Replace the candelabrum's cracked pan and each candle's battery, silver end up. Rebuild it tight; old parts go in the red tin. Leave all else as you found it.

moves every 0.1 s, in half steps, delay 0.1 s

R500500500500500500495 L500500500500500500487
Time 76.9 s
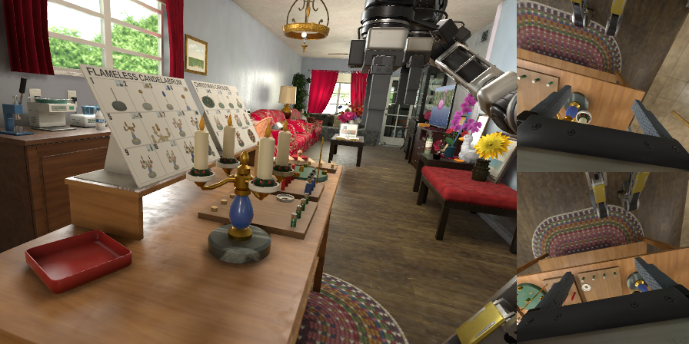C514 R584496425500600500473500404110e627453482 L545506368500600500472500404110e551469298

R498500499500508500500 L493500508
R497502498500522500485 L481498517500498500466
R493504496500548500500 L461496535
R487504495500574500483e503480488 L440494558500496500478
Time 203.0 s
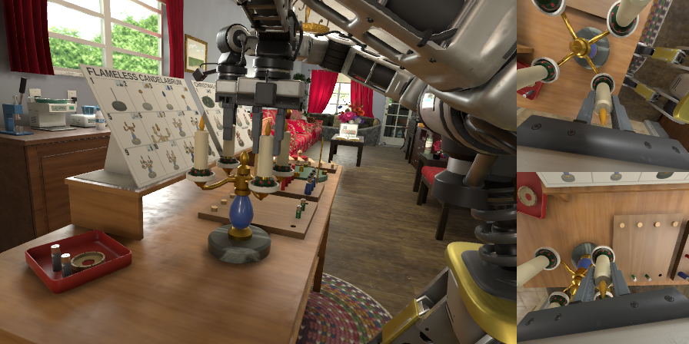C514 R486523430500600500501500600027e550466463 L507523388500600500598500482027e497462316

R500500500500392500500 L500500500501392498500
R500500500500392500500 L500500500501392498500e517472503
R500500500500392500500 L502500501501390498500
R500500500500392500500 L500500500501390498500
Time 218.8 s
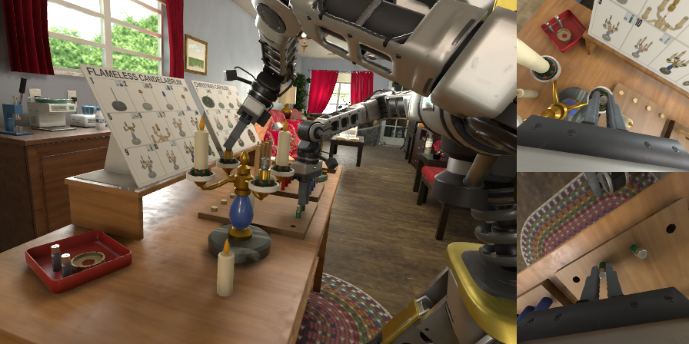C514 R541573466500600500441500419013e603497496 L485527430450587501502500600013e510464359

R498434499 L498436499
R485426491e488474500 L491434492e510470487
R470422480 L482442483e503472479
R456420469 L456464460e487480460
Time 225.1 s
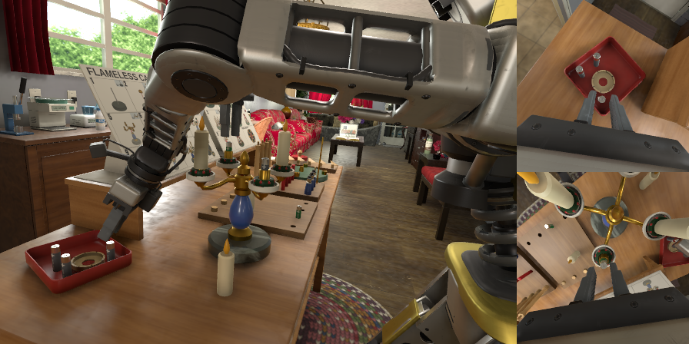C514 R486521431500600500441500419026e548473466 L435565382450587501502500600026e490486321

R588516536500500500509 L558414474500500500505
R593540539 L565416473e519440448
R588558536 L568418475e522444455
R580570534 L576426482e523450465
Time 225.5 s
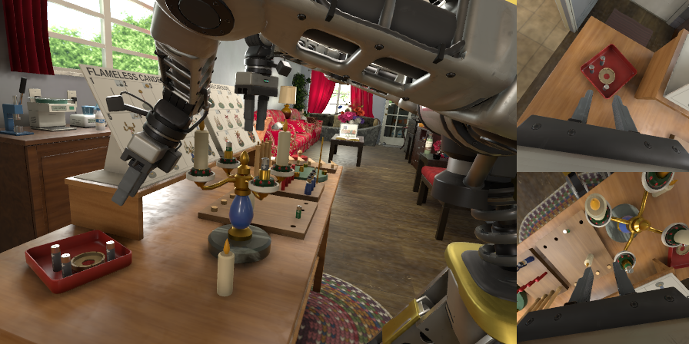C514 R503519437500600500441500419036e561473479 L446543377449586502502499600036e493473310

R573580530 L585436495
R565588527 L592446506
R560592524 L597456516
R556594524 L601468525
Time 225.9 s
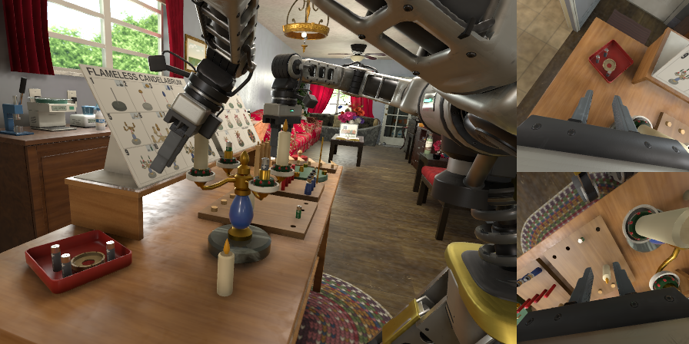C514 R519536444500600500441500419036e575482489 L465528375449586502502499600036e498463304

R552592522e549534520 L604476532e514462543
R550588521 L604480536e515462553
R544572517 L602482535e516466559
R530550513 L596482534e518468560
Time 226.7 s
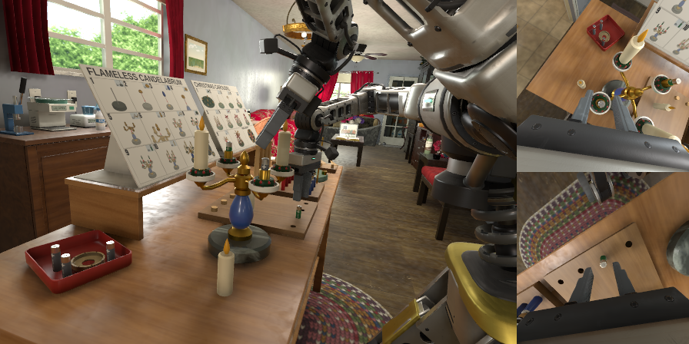C514 R536564450500600500441500419036e590493495 L504518387449586501502500600036e505449323

hold
hold
hold
hold
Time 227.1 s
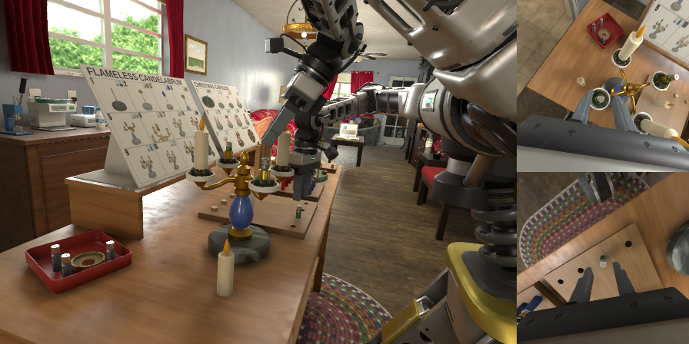C514 R535564450500600500441500419036e590493495 L506518388450586501502500600036e505449324

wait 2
R500510500 L499510502
R499520502 L499520502
R499534502 L500534500
R500540500 L498542499
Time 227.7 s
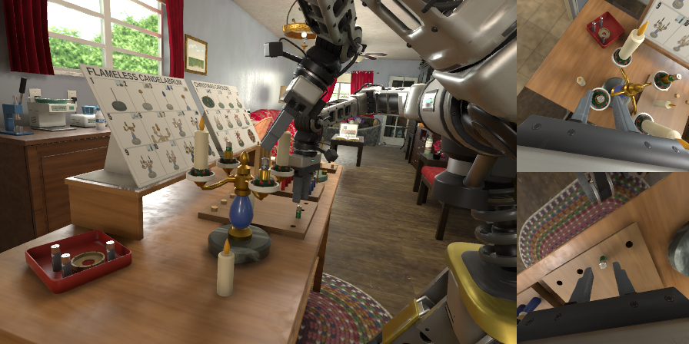C514 R535566451500600500441500419036e590494495 L506520388450587501502500600036e505450325

R500534500 L498536499
R500524500 L500524500
R500512500 L502512501
R500504500
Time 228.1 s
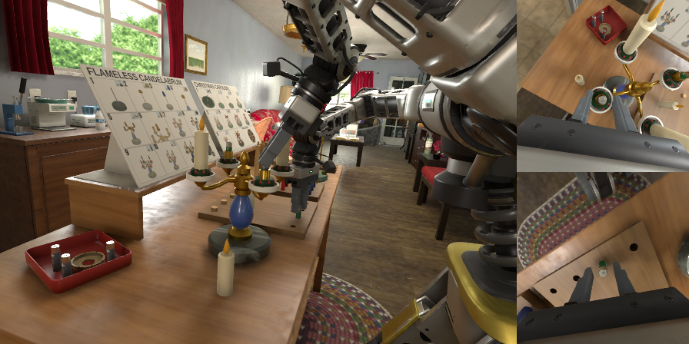C514 R535573451500600500441500419036e588497494 L506527388450586501502500600036e503453327

L500500500
R500500500500502500464 L500500500500500500464
hold
R500500500500500500500
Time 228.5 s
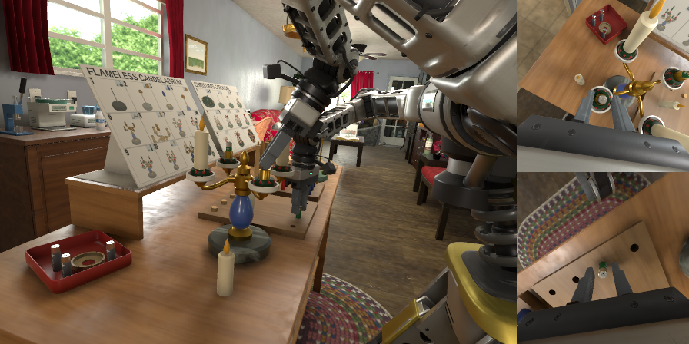C514 R535574451500600500441500420016e588497494 L506528388450586501502500600016e503453328

hold
hold
hold
R500486500 L500484500
R500468500 L500466500
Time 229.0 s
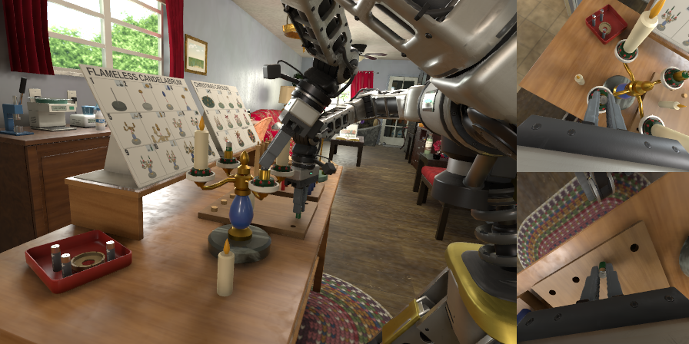C514 R535574451500600500441500420013e588497494 L506528388450587501502500600013e503453328

R500440500 L500446500
R501418498 L498432499
R502406489 L494426494
R503402479e495458497 L487436487e515478467
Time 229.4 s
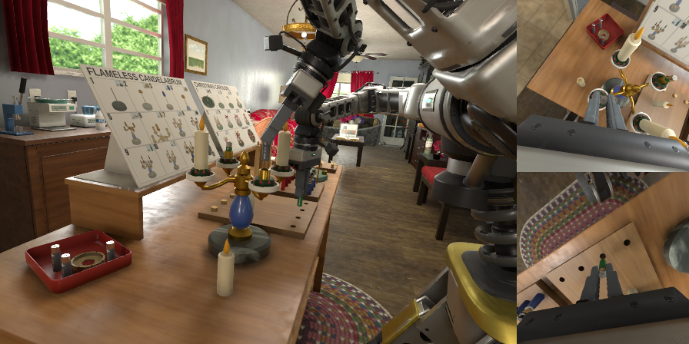C514 R535561450500600500441500420013e591493495 L506517388450586501502500600013e505449324

R505406464 L460472469e500498449
R506412450 L435510449e485524431
R505416440 L420536443e478538427
R503418437 L417546448
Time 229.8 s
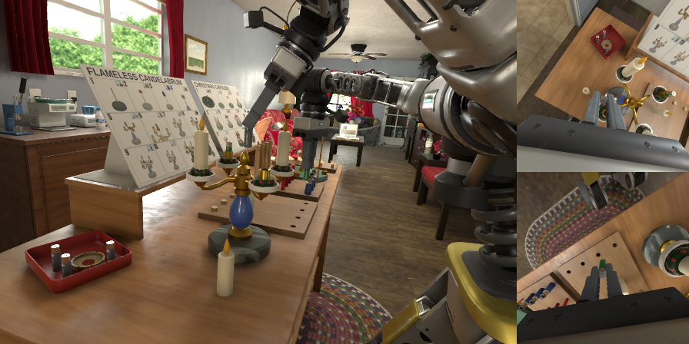C514 R536538441500600500441500420013e588484494 L495511380450587501502500600013e505449312

R497426431 L417552460
R485434424 L416560473
R469448419 L413566486
R457462416e422458440 L415568494
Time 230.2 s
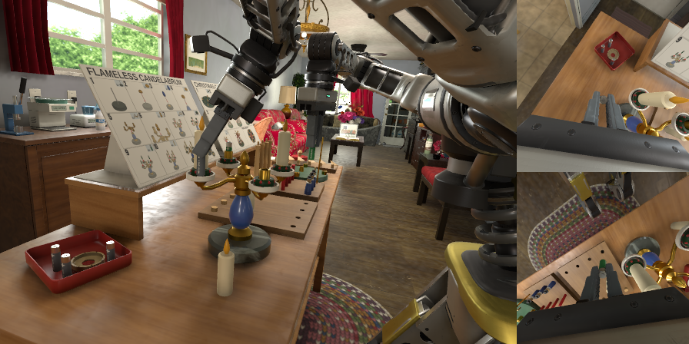C514 R534522425500600500441500420013e575474487 L476524372450587501502500600013e500459301

R448478415e422466432 L416568501e482538508
R441490416e424478429 L416568504
R437498418e428488425 L416570504
R436502420e437494423 L416570504
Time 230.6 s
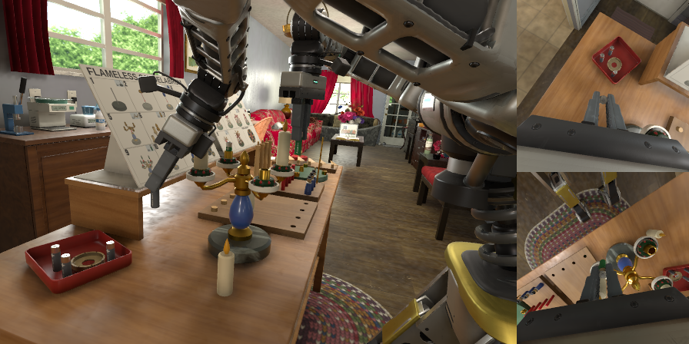C514 R524518409501600500441501420013e557466472 L460537372450587501502500600013e496469302

R438502424 L416570504
R443502431 L418568505
R458502449 L420566506
R472500469 L426560507
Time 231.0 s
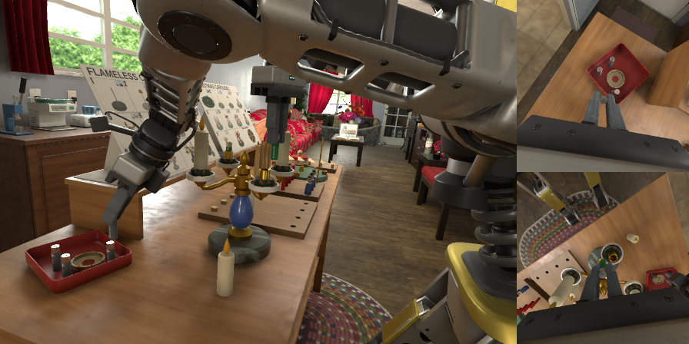C514 R510518390501600500441501420013e544466455 L439555372450587501502500600013e492479308

R487500487 L446544505
L466526506
L485510505
hold
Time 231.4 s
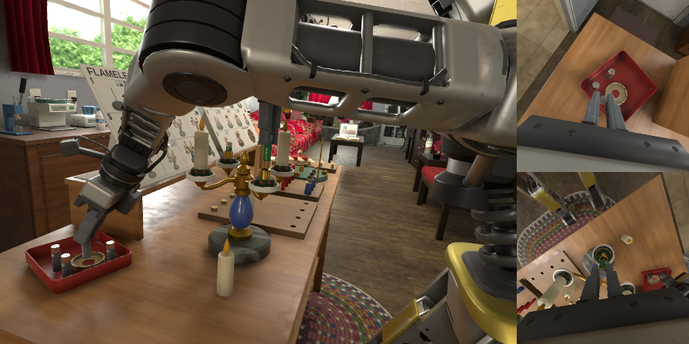C514 R507518388500600500441500420013e542466451 L428563372450587501502500600013e490488314

L501500503
hold
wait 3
R497502501 L500504500
R497506501 L500508500
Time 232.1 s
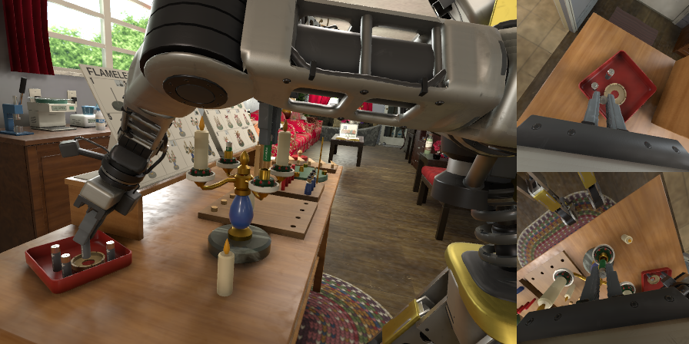C514 R507518388500600500441500420013e542466451 L428563373450586501502500600013e490488315

R497508501 L500510500
R500510500 L500510500
R500510500 L500510500
R500510500 L500512500
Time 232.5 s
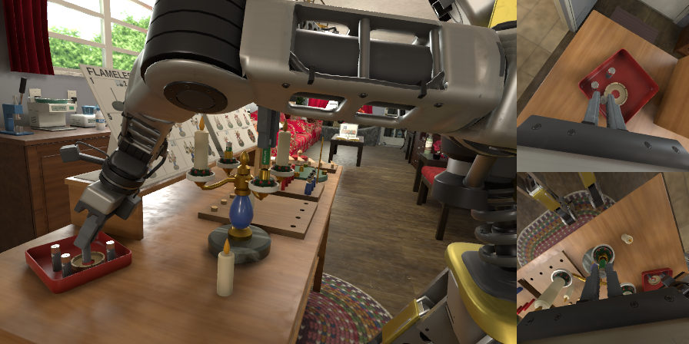C514 R507520388500600500441500420013e542467451 L428565373450587501502500600013e490489315

R500510500 L500512500
R500510500 L500510500
R500510500 L500510500
R500510500 L500510500
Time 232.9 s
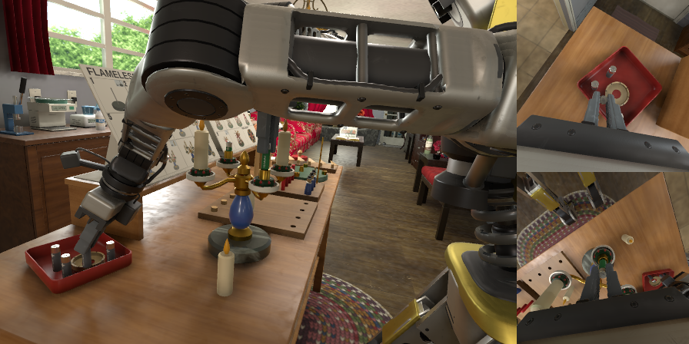C514 R507522388500600500441500420013e541468451 L428568373450586501502500600013e490491315

R500510500 L500510500e500496507
R500510500 L500510500e500496507
R500510500 L500510500e499508502
R500510500 L500512500e499510502
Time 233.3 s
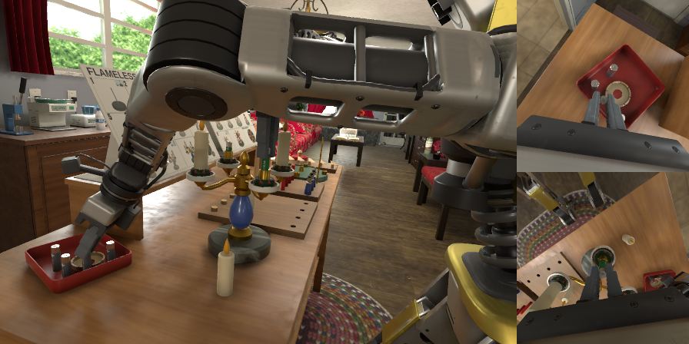C514 R507524388500600500441500420013e541469451 L428570373450586501502500600013e490491317

R500512500 L500510500
R500510500 L502510501
R500510500
R500510500
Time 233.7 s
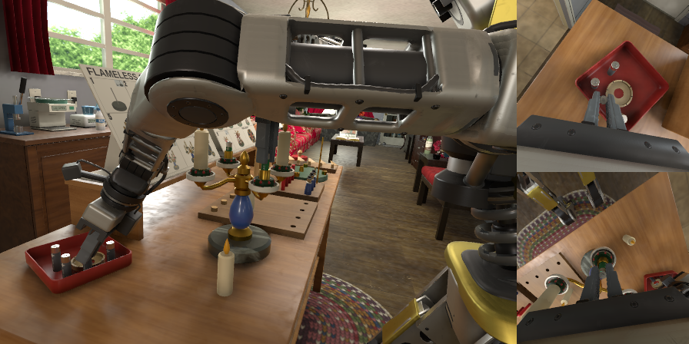C514 R507527388500600500441500420013e540470451 L429573373450586501502500600013e490493317

R500510500
R500510500
hold
hold
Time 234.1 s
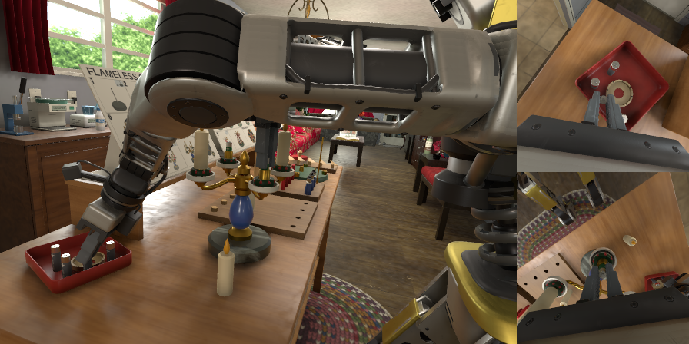C514 R507529388500600500441500420013e540471452 L429573373450586501502500600013e490493317

hold
R500500500500500500513 L500500500500500500513
hold
hold
hold
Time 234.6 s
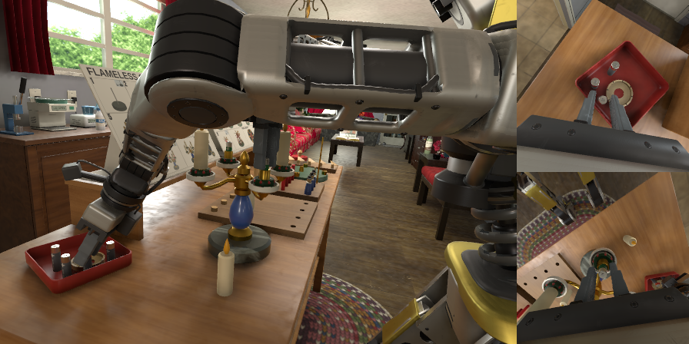C514 R507529388500600500441500420026e540471452 L429573373450587501502500600026e490493317

R500492500 L500492500
R500480500 L500478500
R500458500 L500456500
R500432500 L505430499
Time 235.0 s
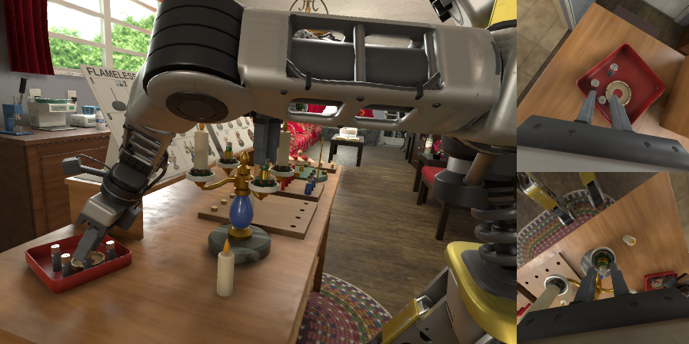C514 R507526388500600500441500420026e540470452 L429569373450586501502500600026e490492316

R499418513500498500506 L524432495501492494505
R497420536500496500500 L551462496505480487500
R493442566500496500516 L570488495507472484503
R492474588500494500500e534494553 L576496494507470481500e504482489
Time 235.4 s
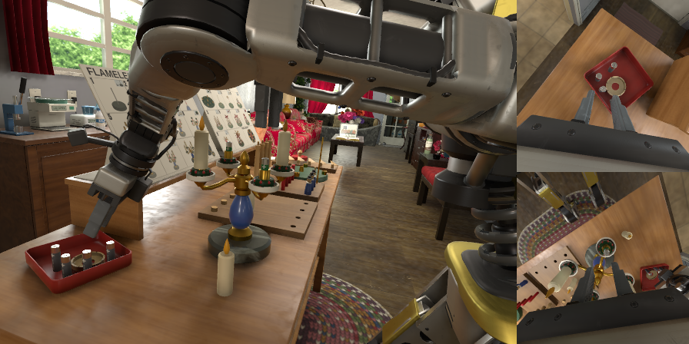C514 R506511392500600500442500419032e544464453 L434558372454589500495498600031e491484312

R490498599500492500504 L577496495507468481504
R489510601502490501500 L580498494507468481500
R490522599503490499500 L579496493507470481505
R490536594501490498500 L579496493507470481500
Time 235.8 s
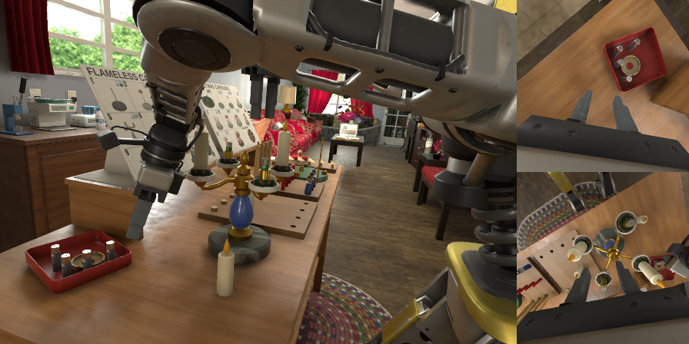C514 R504509415500600500448500415046e552465466 L454557371469595495469494595043e491481309

R490550587500490500500 L579498496509468482503
R492564579500492500500 L579496496509468482500
R494572573500492500500 L579496496507470481500e505492484
R493576566502492501500 L579496496507470481500e505492484
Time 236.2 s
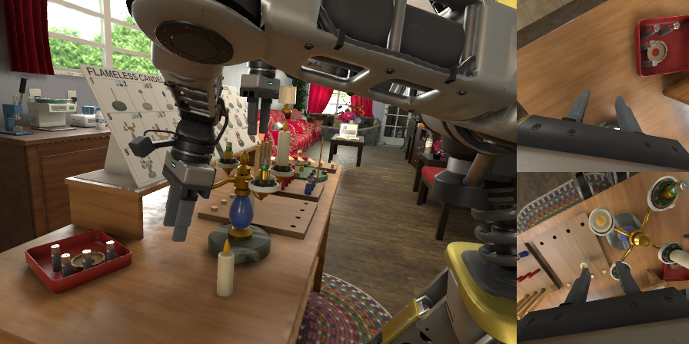C514 R503519432500600500453500412046e558474477 L469556369481598495449494586046e492481304

R493578566502492501500 L576496497507470481500e505494484
R493578563500492500500 L572494496507472484500e505500480
R493576563500492500500 L560496496505476487500e504502481
R495570560500492500500 L543498498503484490500
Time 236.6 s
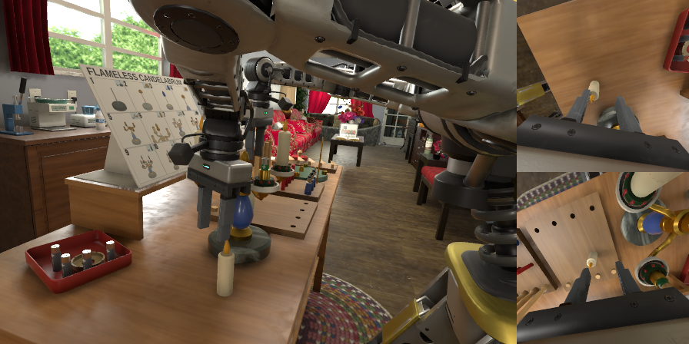C514 R501538448500600500460500409046e563483483 L488555368496600499429498570046e493479300

R496558549500494500500 L523498500501492494500
R497540533502496501500
R497520517502498501500
R500508504
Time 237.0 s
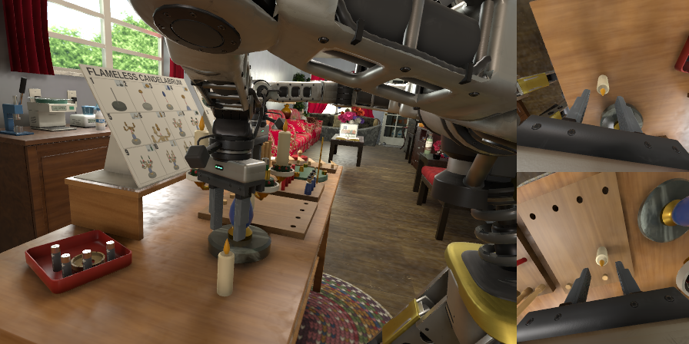C514 R500550458500600500463500407046e566489485 L492554368500600500425500566046e494479299

hold
hold
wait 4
R500516500e500502500 L502516501
R500536500e500506500 L501538503
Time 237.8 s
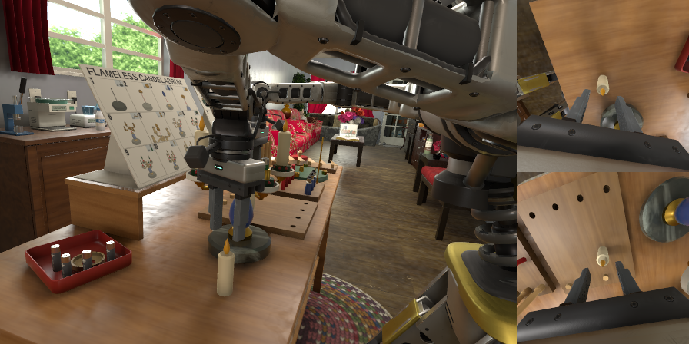C514 R500550458500600500464500407046e566490486 L492554368500600500425500566046e494479299

R500560500 L501562503
R500574500 L500574500
R500564500 L500562500
R500542500 L500542500
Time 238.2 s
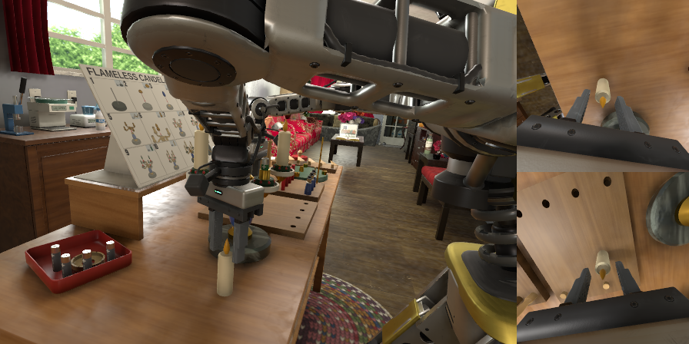C514 R500560458500600500464500407046e565494485 L492565369500600499425500566046e492485302

R500520500 L500520500
L500506500
hold
R500500500500500500460 L500500500500500500460
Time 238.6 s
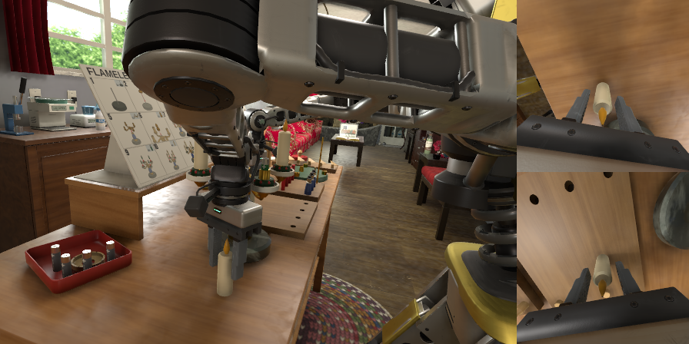C514 R500568458500600500464500407046e565496485 L492572369500600499425500566046e492489303

R500500500500500500460 L500500500501500498460
R500500500500500500468 L500500500501500498460
L500500500500500500490
L500500500499500502490
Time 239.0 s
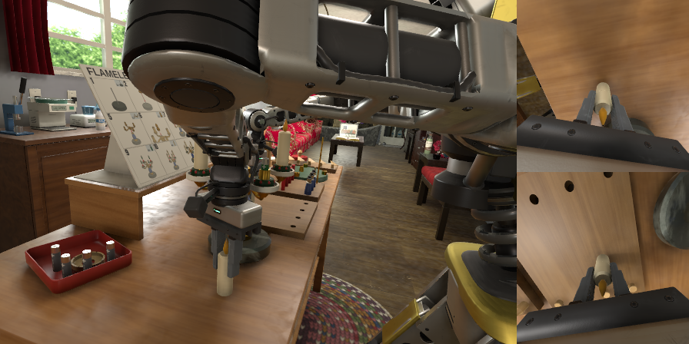C514 R500568458500600500464500407027e565496485 L492572369501600500425501566027e492489302

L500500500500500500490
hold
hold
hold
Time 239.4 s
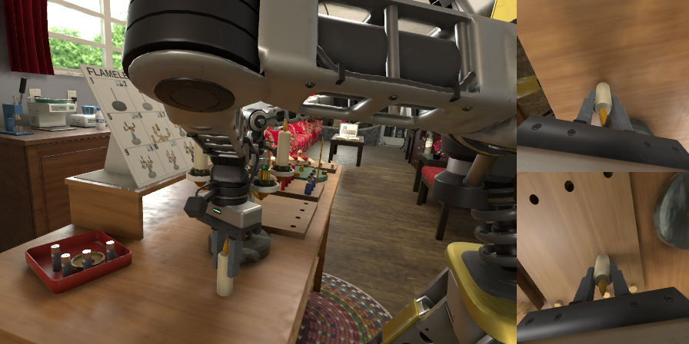C514 R500568458500600500464500407027e565496485 L492572369501600500425501566027e492489302

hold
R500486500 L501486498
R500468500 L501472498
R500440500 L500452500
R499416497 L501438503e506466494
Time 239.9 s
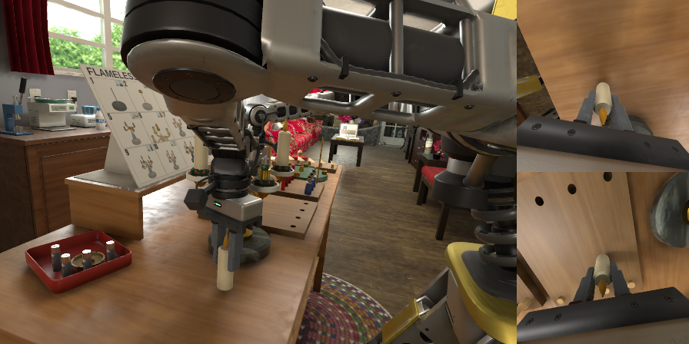C514 R500564458500600500464500407027e565495485 L492569368501600500425500566027e492487302

R494404490500498500500 L502428504500498500500e508460495
R489402479500496500500 L506424506500496500500e509462493
R484402467500496500500 L510416511500492500500e509460501
R480404460500496500500 L511408516500490500500e510454506
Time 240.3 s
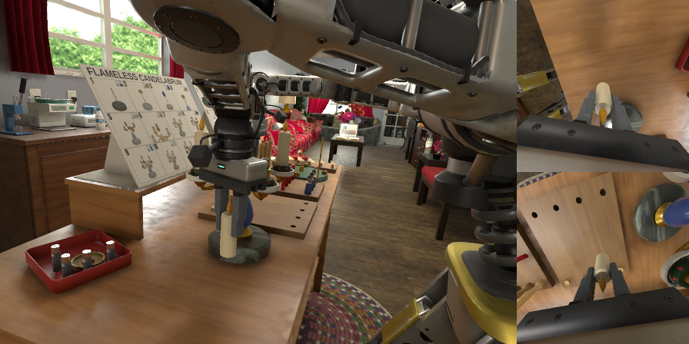C514 R499544456500600500465500406027e565487484 L493554369500600500424500565027e494479300

R479406457498494499500 L513402517500488500500
R479408457498494499500 L513402517498488499500
R475408455500494500500 L515404518498488499500
R475414452500494500500 L514404520500488500500
